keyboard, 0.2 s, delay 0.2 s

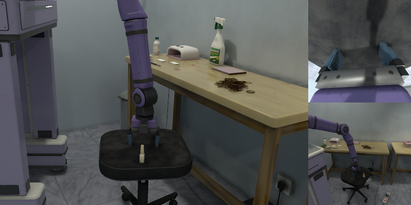R -21 540 1095, 0 100 0, 100 0 -4, 93. Camera 952, 1 32 95, 100 -4 0

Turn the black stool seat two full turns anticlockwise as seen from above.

> q13
